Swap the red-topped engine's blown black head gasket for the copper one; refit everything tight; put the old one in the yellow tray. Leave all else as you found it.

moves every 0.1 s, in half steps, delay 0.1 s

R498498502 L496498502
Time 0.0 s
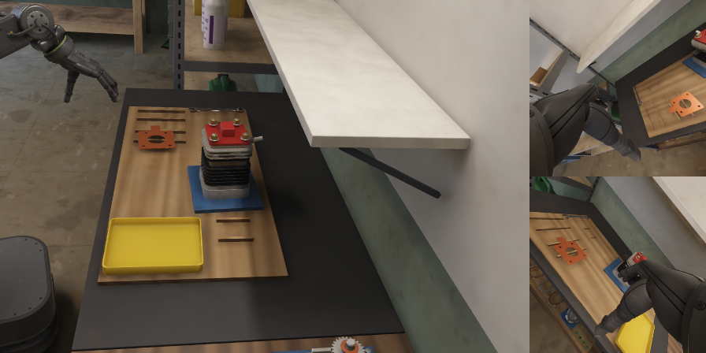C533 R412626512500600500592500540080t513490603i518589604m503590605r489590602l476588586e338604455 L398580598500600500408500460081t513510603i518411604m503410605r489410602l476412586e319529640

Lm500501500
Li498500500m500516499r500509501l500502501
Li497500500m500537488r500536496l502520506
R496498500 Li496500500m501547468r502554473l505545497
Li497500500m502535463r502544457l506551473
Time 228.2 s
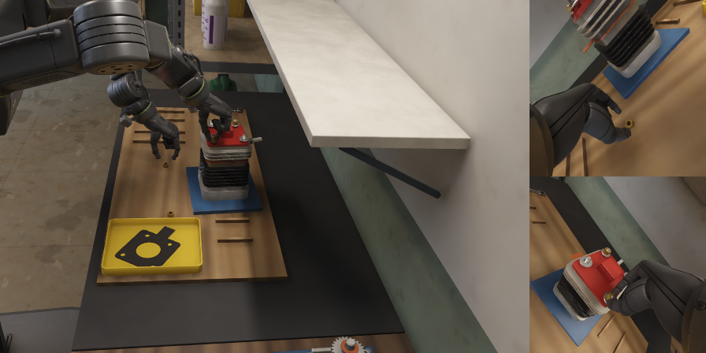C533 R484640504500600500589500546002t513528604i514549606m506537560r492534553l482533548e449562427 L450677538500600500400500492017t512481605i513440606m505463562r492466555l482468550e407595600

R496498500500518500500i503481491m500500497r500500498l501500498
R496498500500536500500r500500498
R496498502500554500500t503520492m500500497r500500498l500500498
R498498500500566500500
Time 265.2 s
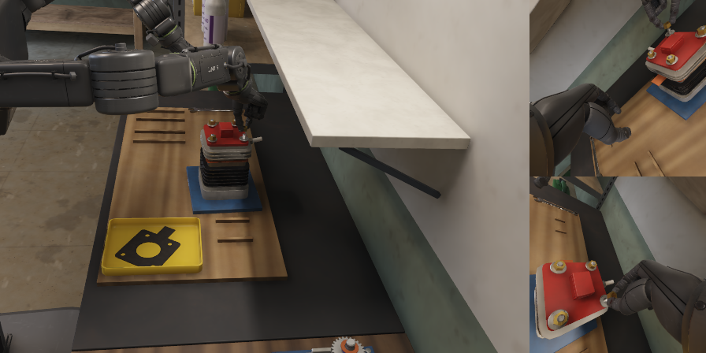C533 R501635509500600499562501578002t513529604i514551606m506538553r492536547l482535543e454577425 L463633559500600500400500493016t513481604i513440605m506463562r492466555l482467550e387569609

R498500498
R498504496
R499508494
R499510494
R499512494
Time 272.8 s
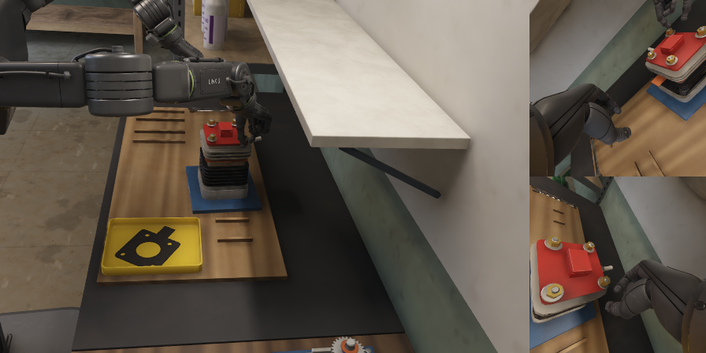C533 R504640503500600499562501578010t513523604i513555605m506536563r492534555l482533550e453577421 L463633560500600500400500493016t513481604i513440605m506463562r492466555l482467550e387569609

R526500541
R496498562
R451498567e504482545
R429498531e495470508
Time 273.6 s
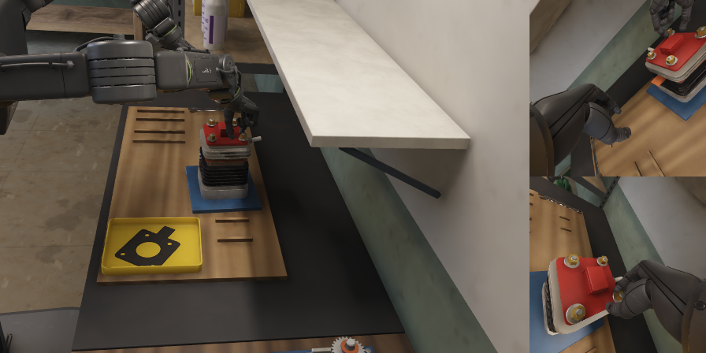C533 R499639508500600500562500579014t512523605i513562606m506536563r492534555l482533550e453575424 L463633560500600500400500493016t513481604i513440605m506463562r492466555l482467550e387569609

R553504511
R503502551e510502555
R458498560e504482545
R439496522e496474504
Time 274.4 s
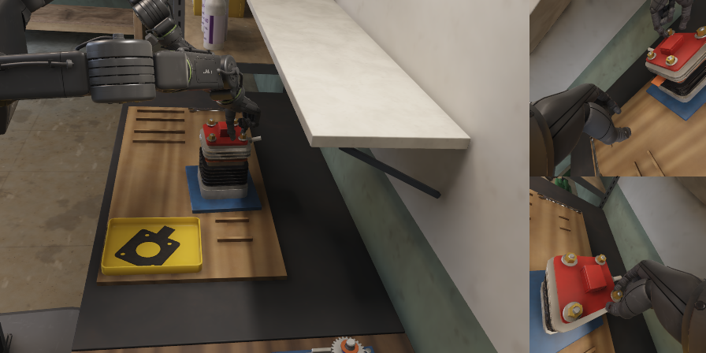C533 R501640506500600499562501578012t512523605i513559606m506536563r492534555l482533550e453575424 L463633560500600499400500493016t513481604i513440605m506463562r492466555l482467550e387569609

R549504517i499492499
R503500555i500498500
R458498562
R444494535
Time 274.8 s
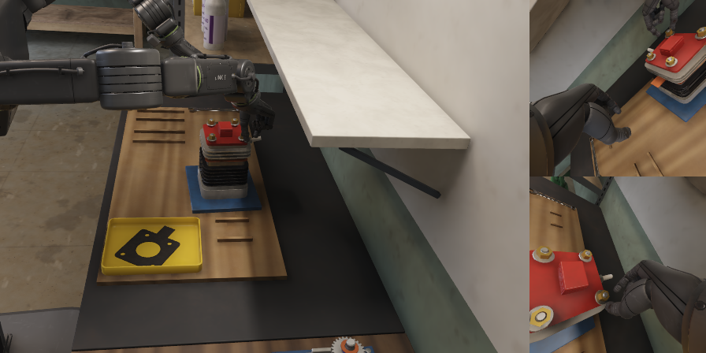C533 R502640513500600499562501578012t501521603i512556605m506536563r492534555l482533550e454576430 L464633559500600500400500493016t513481604i513440605m506463562r492466555l482467550e387569609

R456496502e495482491
R482496480t514505501
R511498473
R521502476t501501500
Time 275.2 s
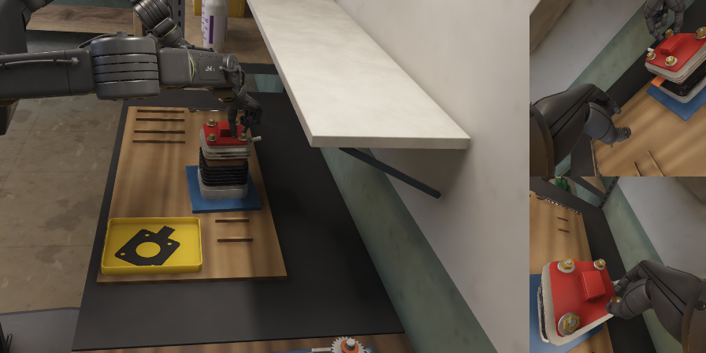C533 R499640511500600499562500578010t514523605i512556605m506536563r492534555l482533550e454574428 L463633560500600500400500493016t513481604i513440605m506463562r492466555l482467550e387569609

R516502484
hold
hold
R496496500
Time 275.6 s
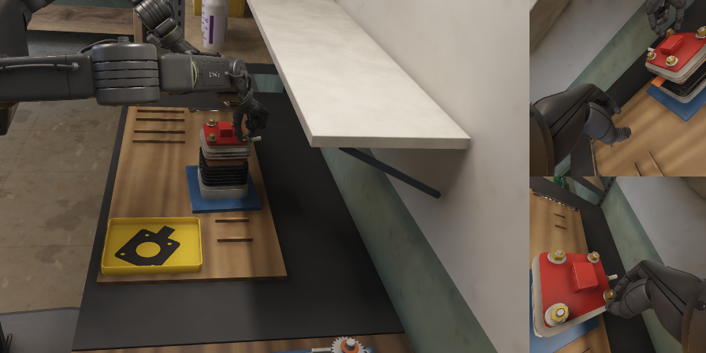C533 R502640509499600499562501578010t513523605i512556605m506536563r492534555l482533550e454575427 L464633559500600500400500493016t513481604i513440605m506463562r492466555l482467550e387569609

hold
hold
hold
R498498498500516500500
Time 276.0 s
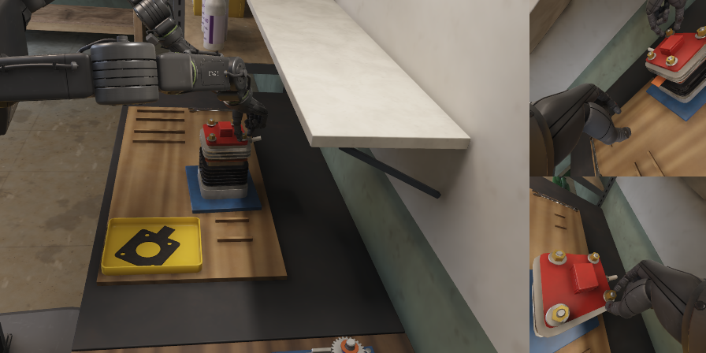C533 R502640509500600499562501578010t513523605i512556605m506536563r492534555l482533550e454575427 L464633560500600500400500493016t513481604i513440605m506463562r492466555l482467550e387569609

R496498500500534500500
R494496499500558500500
R496496502500574500500e496466542
R496496504500582498500
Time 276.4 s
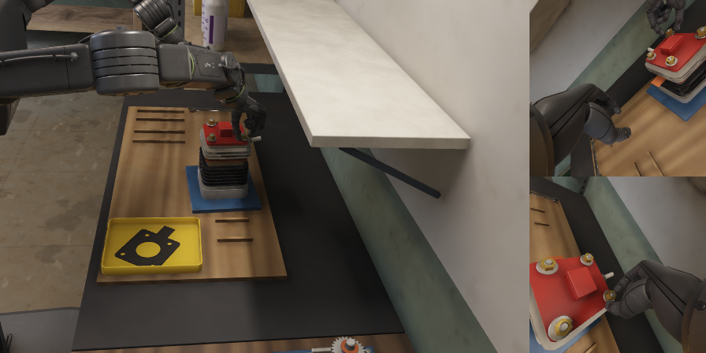C533 R501640509499600499583501555010t513523605i512556605m506536563r492534555l482533550e453570431 L463633559500600500400500493016t513481604i513440605m506463562r492466555l482467550e387569609

R498496504500580498500
R496496502500564498500
R496498500500546500500t499503500i500497500
R496498498500524500500t499505500i500495500e500496524
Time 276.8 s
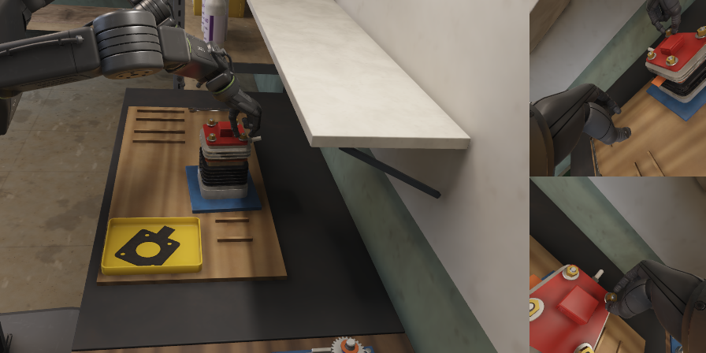C533 R501639510499600500599501517009t513524605i513555605m506536563r492534555l482533550e453568439 L463633560500600500400500493016t513481604i513440605m506463562r492466555l482467550e387569609

R498498498500510500500t500505500i501495500
Rt500505500i501494500
Rt500500499i501495500
Rt500505499i500496499
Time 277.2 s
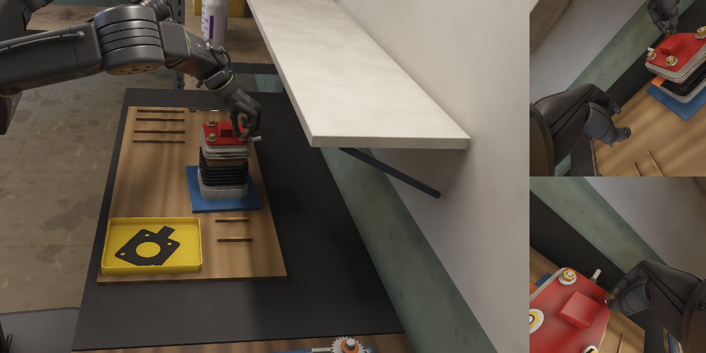C533 R501639510499600500599501512004t512526605i513550606m506536563r492534555l482533550e452567440 L464633560500600500400500493016t513481604i513440605m506463562r492466555l482467550e387569609

Rt501513496i501490496m500500498r500500499l500500498
Rt502520493i503484493m500500497r500500497l501500498
R496498498500502500500t502522492i503482492
R498498498500514500500i503482492m500500497l501500498
R498498498500530500500m500500497r500500498
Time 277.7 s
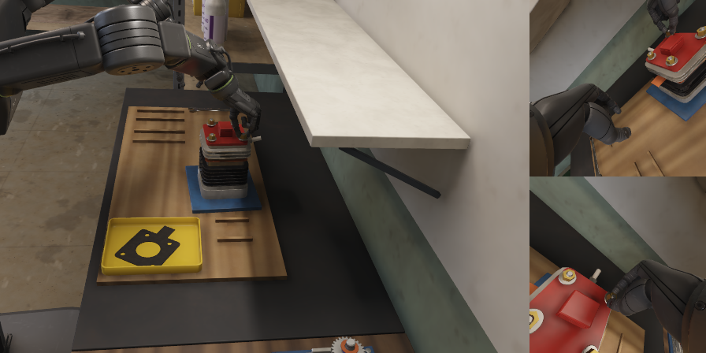C533 R501639510499600500600501510002t513528605i515549605m506536559r492534553l483533548e452567441 L463633559500600500400500493016t513481604i513440605m506463562r492466555l482467550e387569609

R498498498500548500500r500500498l500500498
R498500500500562500500m500500497r500500498l500500498
R498500502500572498500
R498498500500574498500t505521492i498482492m500500497r500500498l500500498e493508568
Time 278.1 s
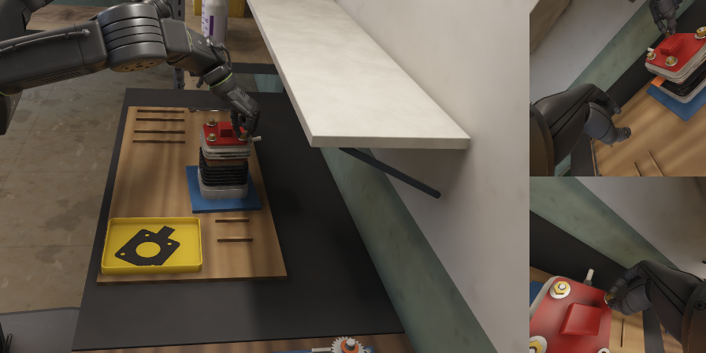C533 R501640510499600500597501474001t510529604i519548605m506536556r492533550l482533546e452568449 L463633559500600500400500493016t513481604i513440605m506463562r492466555l482467550e387569609

R498498500500574500500e486500577
R498498498500568500500t510520492m500501498r500501498l500501498e482498575
R496498498500554500500e484502563
R496496496500538498500t515520492i502483492e487502549
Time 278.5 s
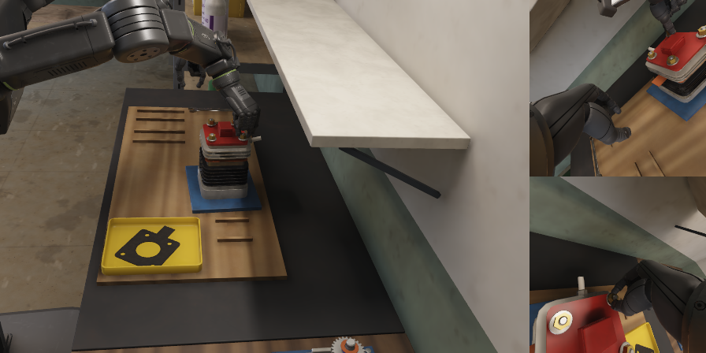C533 R501640510499600501578501437000t505530604i515548605m506537553r492534548l482534544e450568461 L464633560500600500400500493016t513481604i513440605m506463562r492466555l482467550e387569609

R496496496500522500500
Rt512516495i501487495r500501499l500501500
R494498495t505506499i501496499r500501500l500501500
Rt500501500i501500500r500499500l500499500
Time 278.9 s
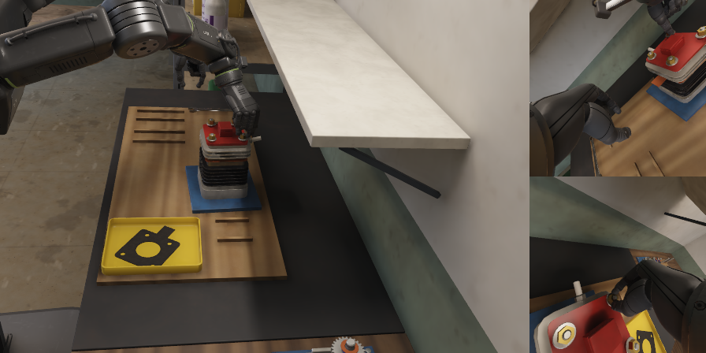C533 R501639510499600501571501430002t504529604i515549605m506537553r492535548l482535543e449568464 L464633560500600500400500493016t513481604i513440605m506463562r492466555l482467550e387569609

Rt500499500i500501500r500499501l500499500
Rt501498500i500502500
Rt501498500
Rt502495500i500504499m500500501r500500501l500500501
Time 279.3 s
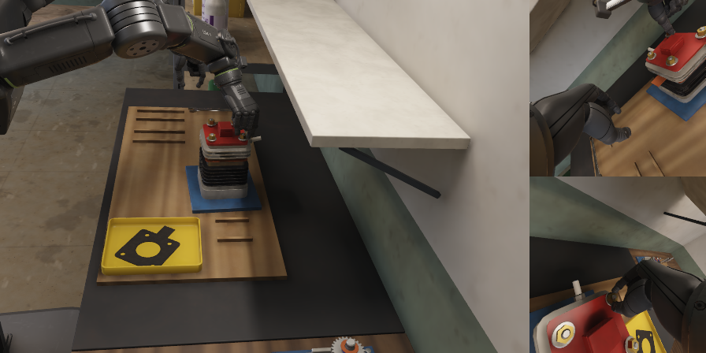C533 R501639510499600501571501430005t505527604i515552606m506537553r492534548l482534543e449568464 L463633560500600500400500493016t513481604i513440605m506463562r492466555l482467550e387569609

Rt505496500i499504499m500499505r500500503l501499502
Rt506497501i498504500m500500505r500499503l501499504
Ri498501500m500500505r499501504
Rt503500500m500500505r499500503
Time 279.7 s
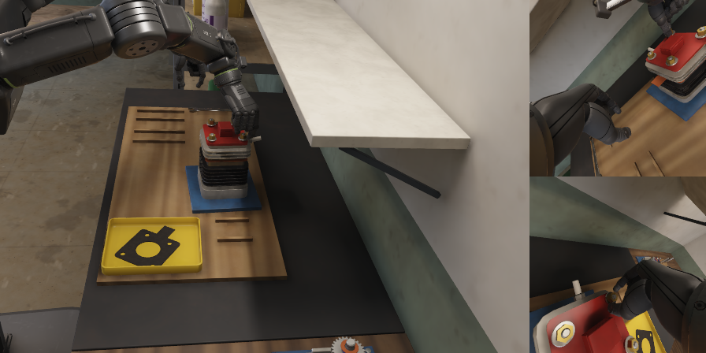C533 R501639510499600501571501430011t510523604i513556605m506537558r492534552l482533547e449568464 L463633560500600500400500493016t513481604i513440605m506463562r492466555l482467550e387569609

Rt502500500m500499503r500501503l500500501
Rm500500502r500500502l500500501
Rr500500502l500500501
Rm499500501l500500502
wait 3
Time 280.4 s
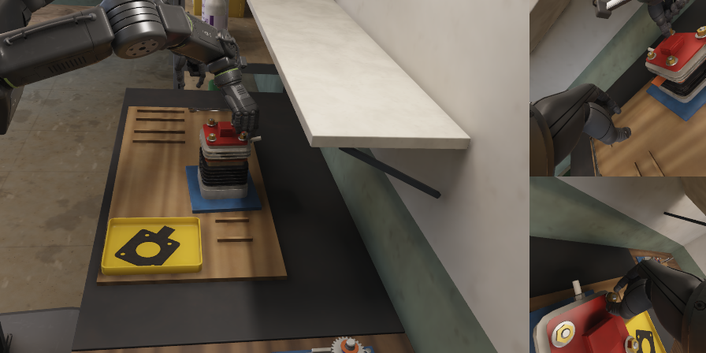C533 R501640510499600501571501430010t512523604i513556605m505536562r492534556l482533550e449568464 L463633560500600500400500493016t513481604i513440605m506463562r492466555l482467550e387569609

hold
R496500496
hold
hold
R498498496
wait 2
R495476491500496500500t501496500i500504500
R491458485500492500500e494468479
R485460468500480498500e494454457
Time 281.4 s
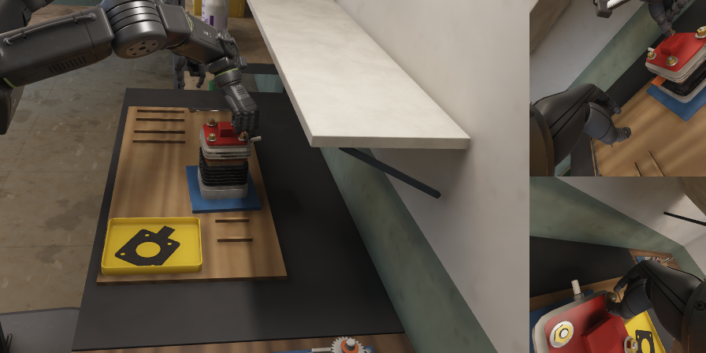C533 R501637509499600501572501431013t512521604i513557605m505536562r492534556l482533550e448565462 L464633560500600500400500493016t513481604i513440605m506463562r492466555l482467550e387569609

R479476452500466500500t500499500e497452435
R476490439500458500500
R474496437500456500500
R472498437500454500500
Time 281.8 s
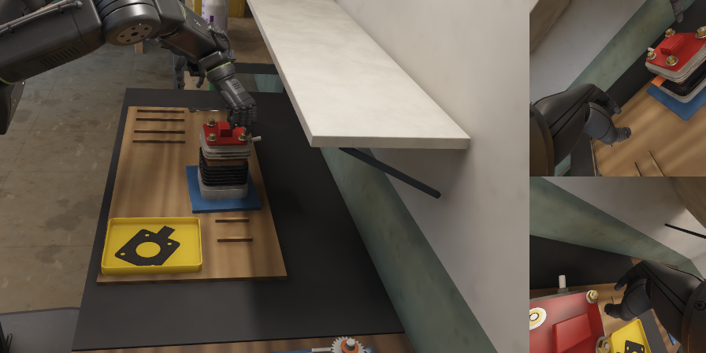C533 R497633501500600500585500447016t513519604i513559605m505536562r492534556l482533550e447556448 L463633560500600500400500493016t513481604i513440605m506463562r492466555l482467550e387569609

R472498437500454502500
R472496437500456502500e494494399
R470496439500456502500e495516387
R470498439500456500500e494528383
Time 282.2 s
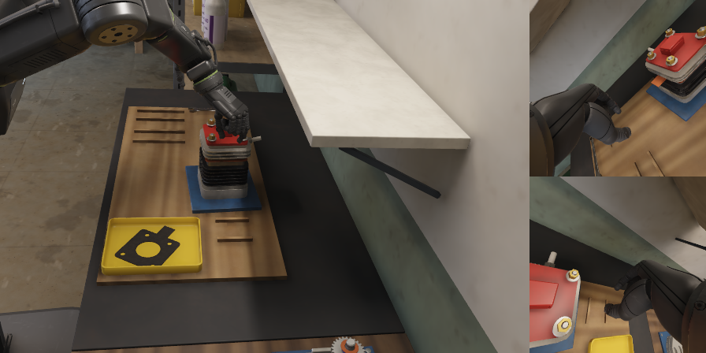C533 R493633490500600500596500474016t513519604i513560605m505536562r492534556l482533550e446554429 L463633560500600500400500493016t513481604i513440605m506463562r492466555l482467550e387569609

R472498437500454500500e488538382
R472498437500456500500e480546381
R472498439500456500500e474554383
R472498439500456500500e465556390
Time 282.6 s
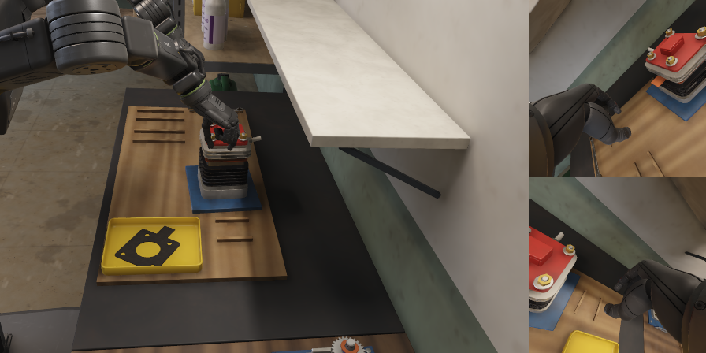C533 R487633477500600500600500506016t513519604i513560605m505536562r492534556l482533550e443562407 L463633559500600500400500493016t513481604i513440605m506463562r492466555l482467550e387569609

R474498441500456500500e458556397
R477498447500462500500e458544417
R482498458500470502500
R488498475500482502500
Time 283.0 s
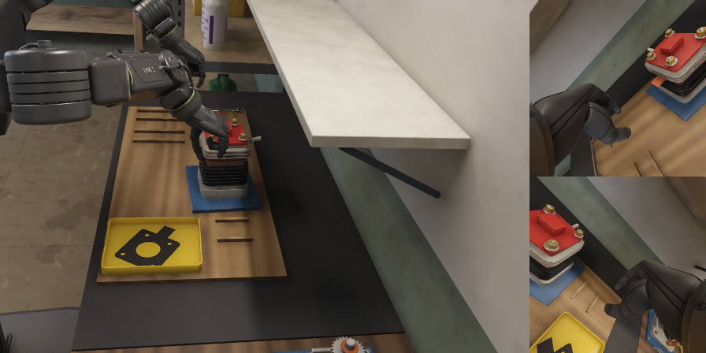C533 R483633468500600500596500528016t513519604i513560605m505536562r492534556l482533550e435570391 L463633559500600500400500493016t513481604i513440605m506463562r492466555l482467550e387569609

hold
R496498498500498500500
hold
hold
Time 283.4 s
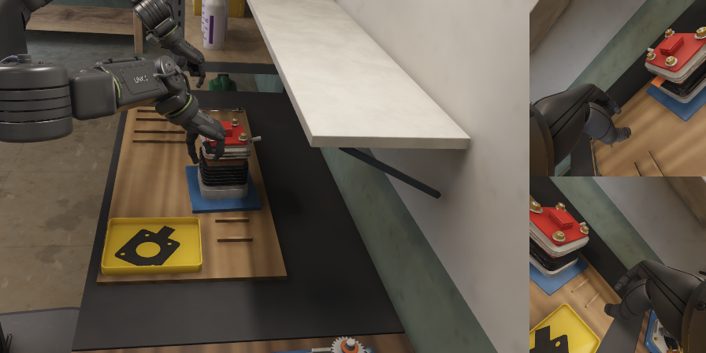C533 R483632466499600500594501533016t513519604i513560605m505536562r492534556l482533550e434571389 L464633559500600500400500493016t513481604i513440605m506463562r492466555l482467550e387569609

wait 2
R498500502
hold
R498498502
R498498502
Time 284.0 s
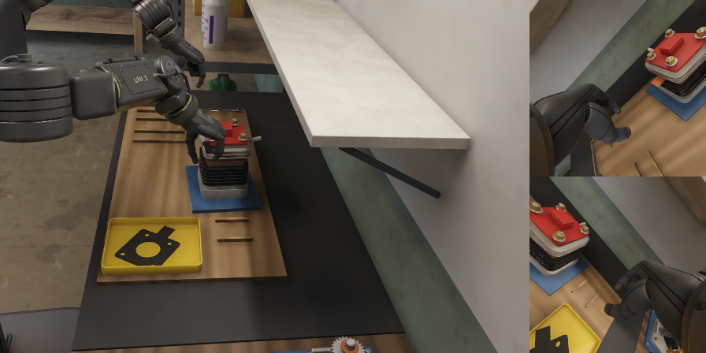C533 R483632466499600500594501533016t513519604i513560605m505536562r492534556l482533550e434571389 L464633559500600500400500493016t513481604i513440605m506463562r492466555l482467550e387569609

hold
hold
hold
hold
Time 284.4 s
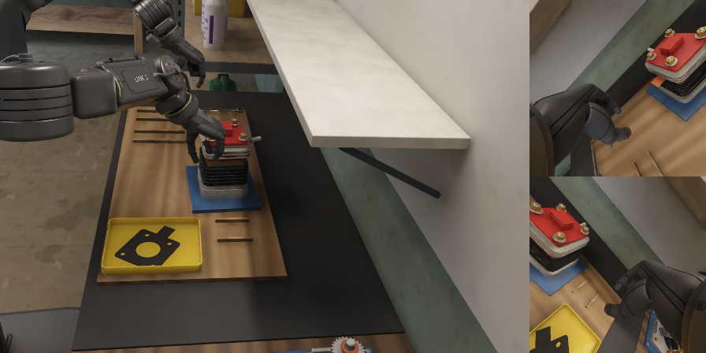C533 R483632467499600500594501533016t513519604i513560605m505536562r492534556l482533550e434571389 L463633559500600500400500493016t513481604i513440605m506463562r492466555l482467550e387569609

hold
hold
hold
hold
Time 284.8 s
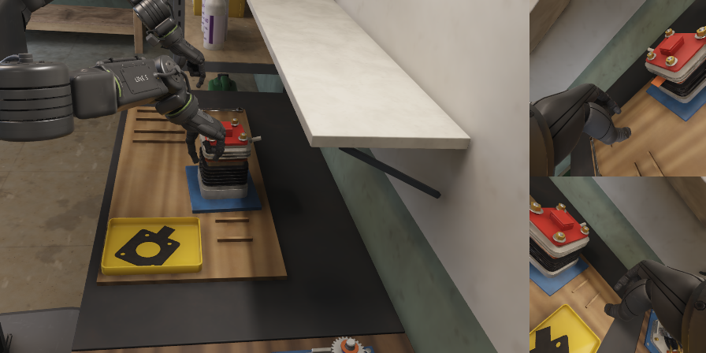C533 R483632467499600500594501533016t513519604i513560605m505536562r492534556l482533550e434571389 L464633559500600500400500493016t513481604i513440605m506463562r492466555l482467550e387569609

done
